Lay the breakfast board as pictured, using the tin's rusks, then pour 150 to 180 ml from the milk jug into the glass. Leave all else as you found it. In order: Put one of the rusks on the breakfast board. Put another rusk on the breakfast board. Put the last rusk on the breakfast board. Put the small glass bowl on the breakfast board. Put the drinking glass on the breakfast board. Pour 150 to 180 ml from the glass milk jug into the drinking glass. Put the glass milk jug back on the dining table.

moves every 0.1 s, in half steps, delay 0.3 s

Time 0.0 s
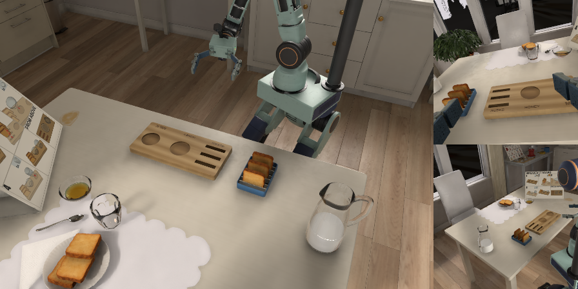C544 R497669519474524406404498526138e548574562

hold
B500498502
B500494507
B500488514
B500482522
B500477528
B500472533
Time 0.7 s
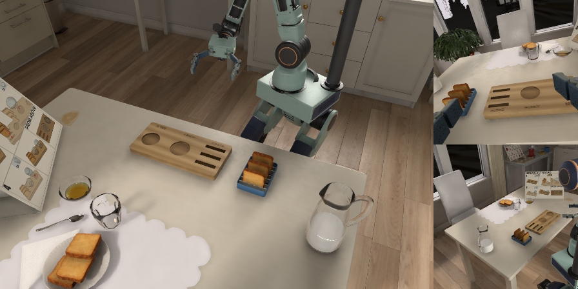C544 R496669519476524406403498524138e546574563

B500468538
B501466541
B501465542
B501464543
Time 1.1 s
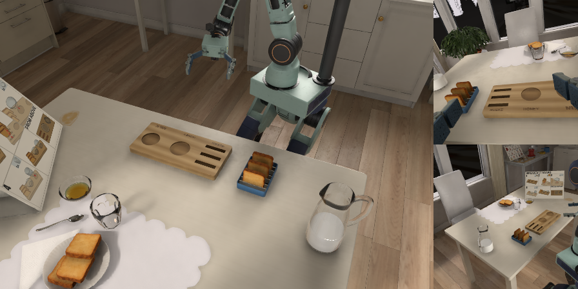C544 R491669520485524404401498515138e537574568

B500466541
B500467540
B500469537
B501473533
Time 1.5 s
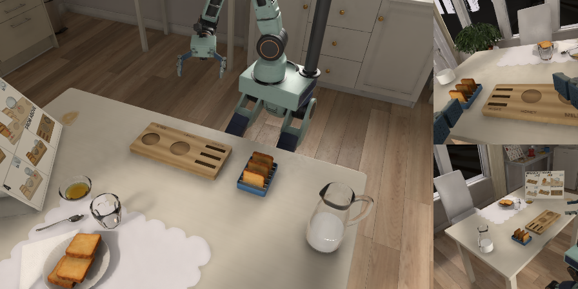C544 R484669519498524403400498502138e524574573

B501478527
B500483521
B499488514
B500495507
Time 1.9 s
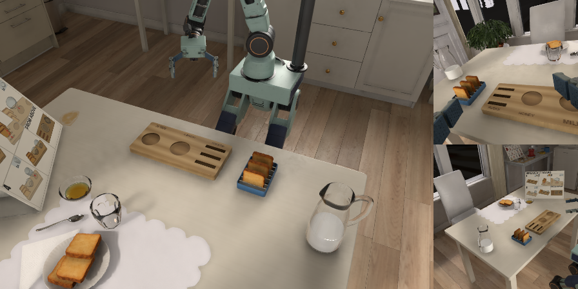C544 R479669518507524403400498492138e513574576

hold
hold
hold
hold
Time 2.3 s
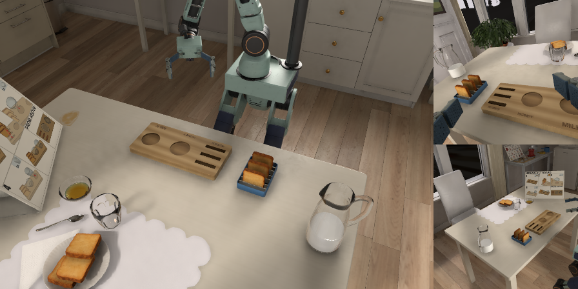C544 R478669518510524403401498489138e510574576

R511502479504492500491
R525506457511480498473
R541512429518470499500
R551514411522462498460
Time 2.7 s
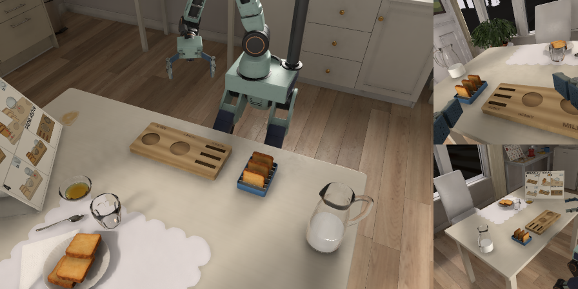C544 R479669516512525404401498487138e511574575

R558514399526458501500
R560514398527460502467
R560514398527462507500
R558514399525462511471
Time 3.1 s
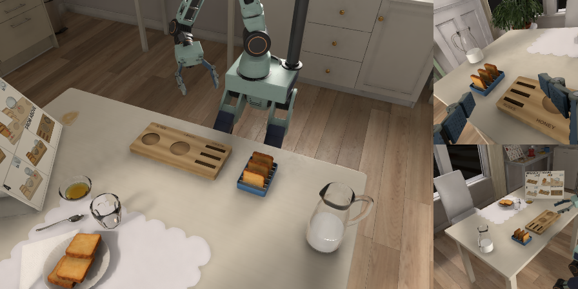C544 R490672498537539416408504461091e513573568

R559514397524462513500
R557514398521466515468
R559514397519468519500
R558514399517468520483
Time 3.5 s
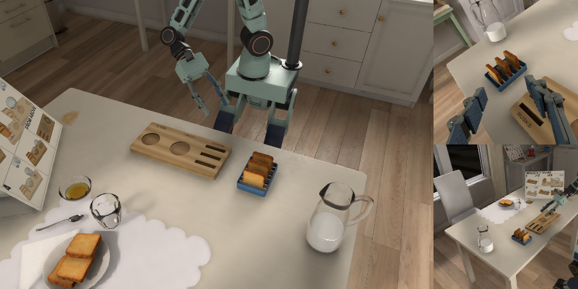C544 R503676477556557440423508437054e513574558

R557514400513470522500
R556516396510470524500
R558516395507470526500
R553522402504472526500
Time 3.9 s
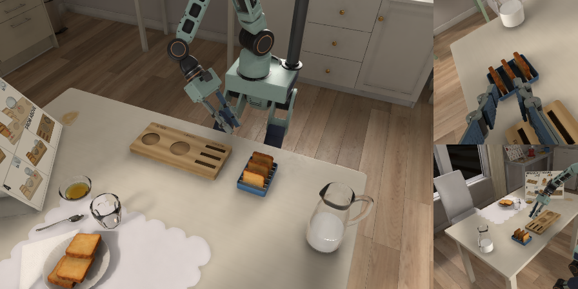C544 R516679455559572463440508420025e510578545

R538544428500480519500
R523568456498490513500
R508570479
R501556495
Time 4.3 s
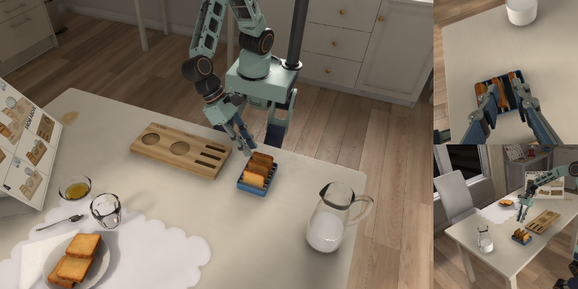C544 R527685436551583478457502410025e510586527

R497532502498500501500
hold
hold
hold
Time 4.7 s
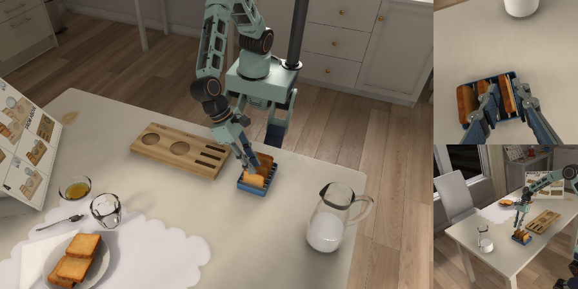C544 R528696433550584478459500409025e508590521

R499512505e488504503
R497524511e485506502
R497534511
R500536504
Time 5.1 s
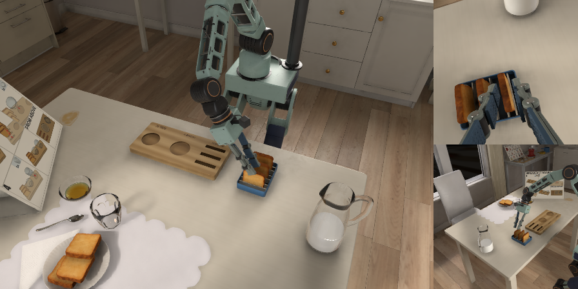C544 R528697433549584478459500409025e507590522

R500534500
R500530500
R500516500
R501506502
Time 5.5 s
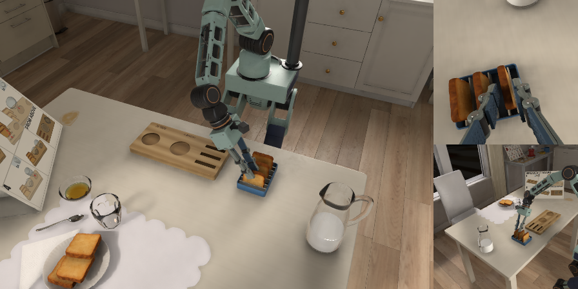C544 R528705435550584478459500409025e505593520

hold
R500500500500500500485
hold
hold
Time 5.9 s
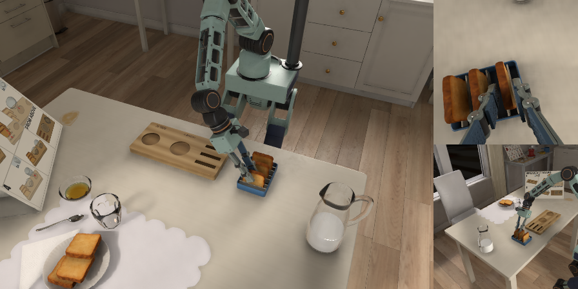C544 R528707435549584478459500409025e504594519

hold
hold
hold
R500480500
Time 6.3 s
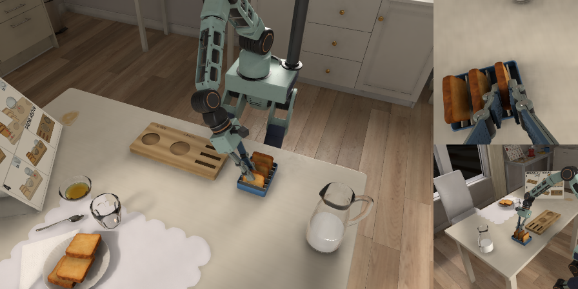C544 R528707435549584478459500409012e504594519

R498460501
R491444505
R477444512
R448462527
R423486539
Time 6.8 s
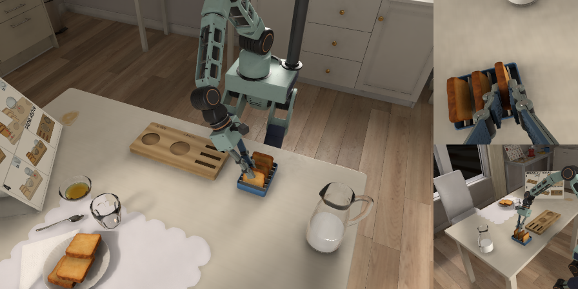C544 R528701435549584478459500409012e506591522

R411498547
R411500549
R412500548
R413502546
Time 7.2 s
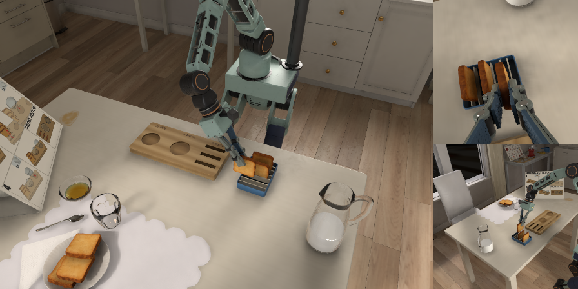C544 R515695441549584478459500409012e503588528

R415504544
R423510542
R454522525
R482530509
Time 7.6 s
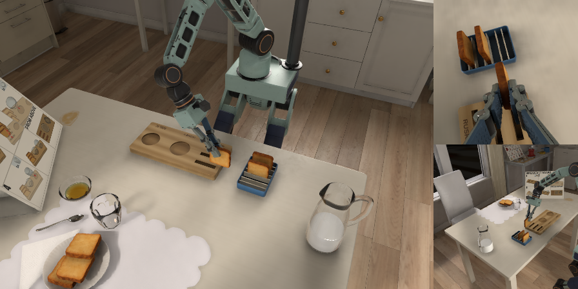C544 R496695451550584477459500409012e497589533

R498522501
hold
R500500500
hold
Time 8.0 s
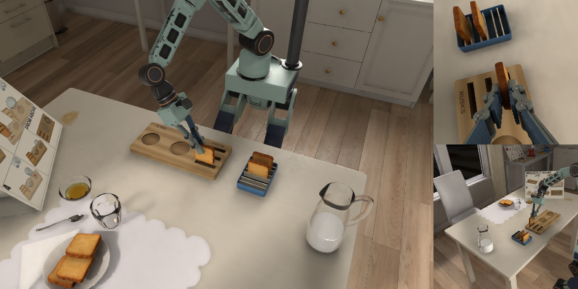C544 R487699456550584478459500409012e493592533

hold
R503504498
R506506494
R504508495
R502508499
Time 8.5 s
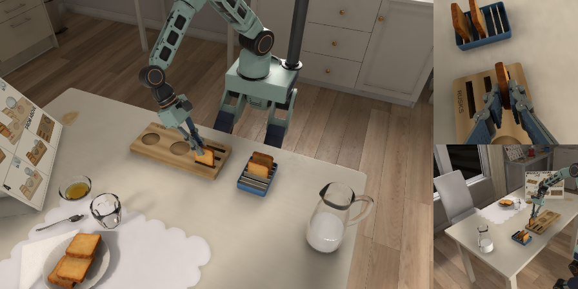C544 R487700456550584478459500409012e493592533

R500510500
R500510500
R500510500
R500508500
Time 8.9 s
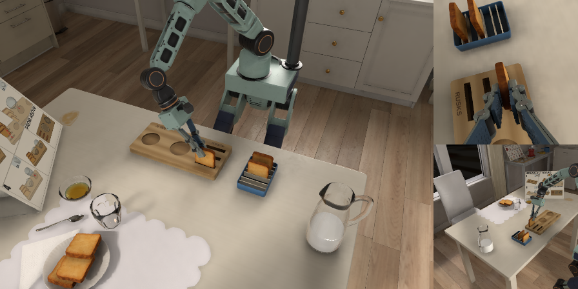C544 R488701455550584478459500409012e492593532

R500510500
R500510500
R500510500
R500508500500500500512
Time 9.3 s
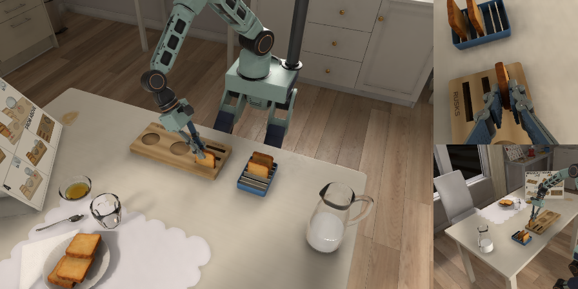C544 R488704455550584478459500409012e492594531

R500506500
hold
hold
hold
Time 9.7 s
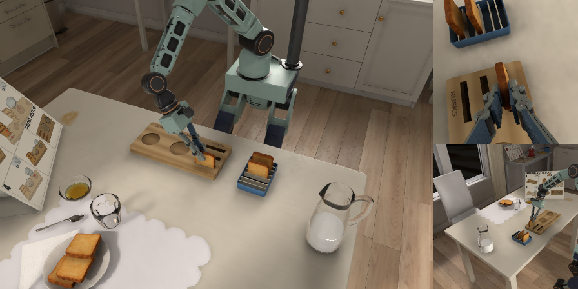C544 R488705455550584478459500409014e491594531

hold
R500478500e502492511
R503456501
R517442497
R536444490
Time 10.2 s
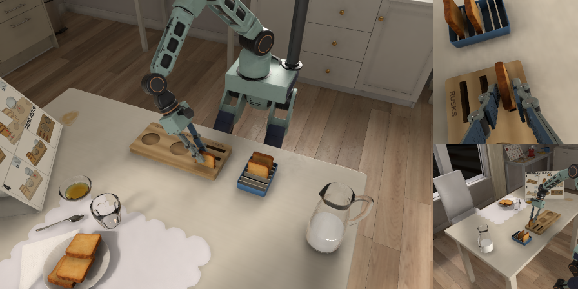C544 R488705455550584478459500409024e491594531

R568466480
R593490476
R607504473
R607502473
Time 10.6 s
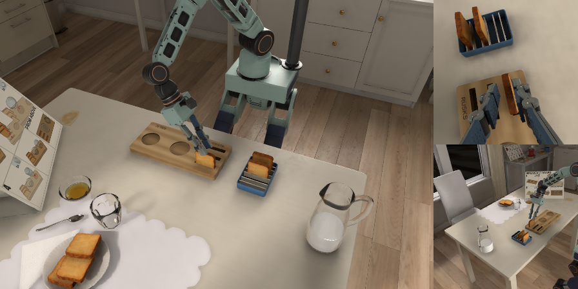C544 R492695454549584478459500409024e496589534

R605502472
R601504474
R584504480
R557502486
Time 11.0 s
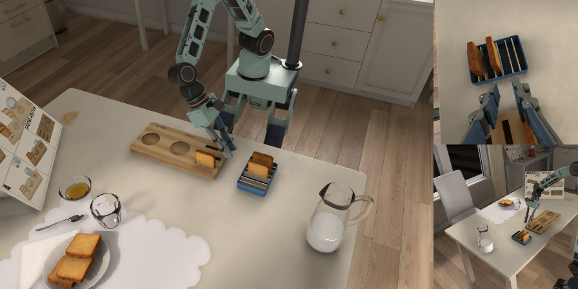C544 R516694448549584478459500409024e507585532

R528500492
hold
hold
hold
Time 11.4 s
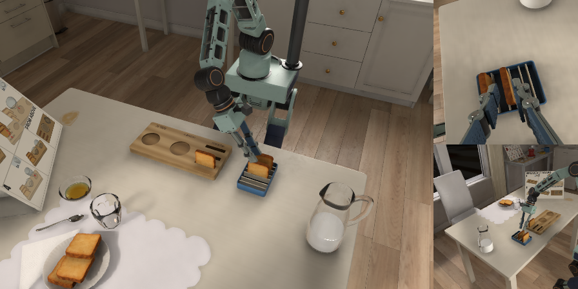C544 R532695445549584478459500409024e511584530

R498514501
R498530501
R498540501
R500540500
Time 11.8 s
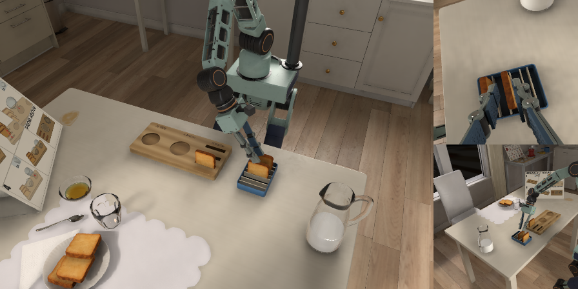C544 R532695444549584478459500409024e511584529

R500538500
R500532500
R498518501
hold
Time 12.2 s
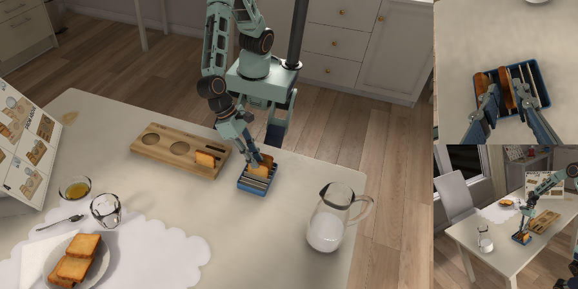C544 R532702445550584478459500409024e508587527

hold
R500500500500500500486
hold
hold
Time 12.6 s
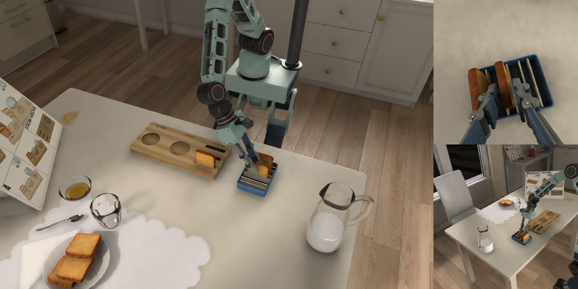C544 R532707445550584478459500409024e507589525

hold
hold
R500500500500500500497
hold
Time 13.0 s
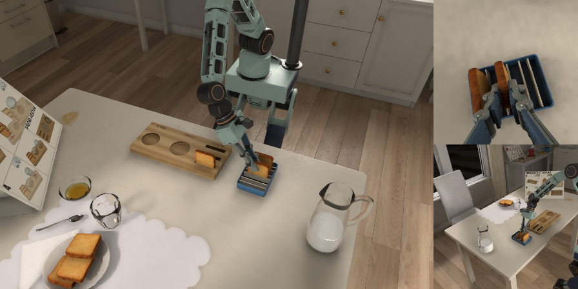C544 R532707445550584478459500409012e507589525

hold
R500480500
R500460500e507484519
R491446505
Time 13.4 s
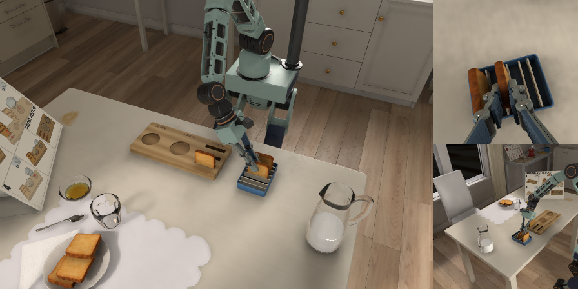C544 R532707445550584478459500409012e507589525

R478446513
R451464527
R428484539
R414498547
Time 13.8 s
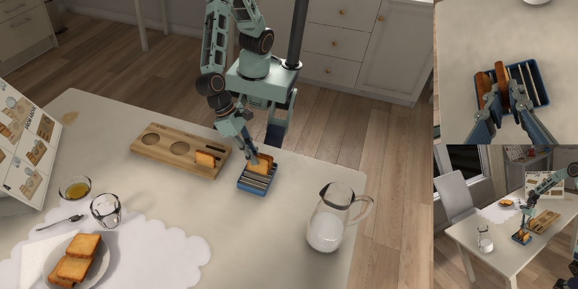C544 R530696446549584478459500409012e509584530

R412500548
R414502547
R412502548
R416504546
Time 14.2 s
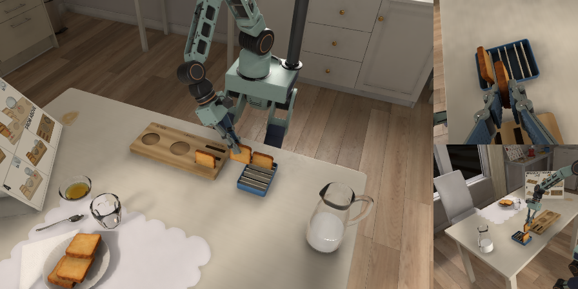C544 R513694455550584477459500409012e505583536

R428508539
R456522524
R483530510
R498522501
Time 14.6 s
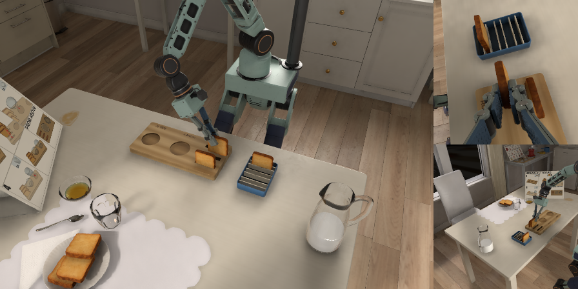C544 R497695463550584477459500409012e501584539

hold
R500500500
hold
hold
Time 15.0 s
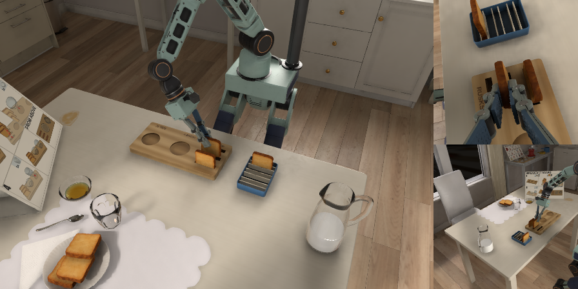C544 R493699466550584478459500409012e497586539

R498504497
R497508495500498500500
R498510497
R500510500
R500508500
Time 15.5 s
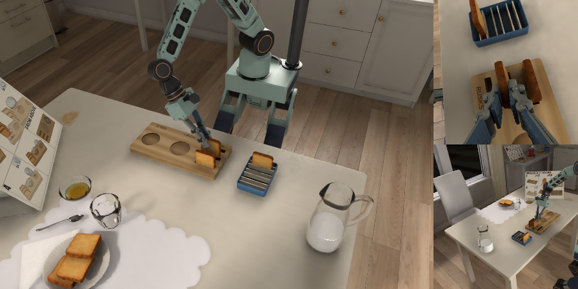C544 R492700465550584478459500409012e496587538

R500508500
R500510500
R500510500
R500510500
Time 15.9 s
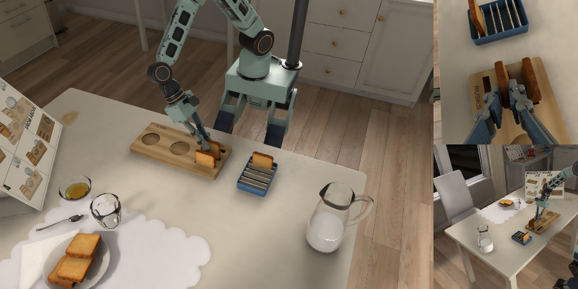C544 R492702465550584478460500408012e495588537

R500508500
R500508500
R500508500500500500512
R500506500
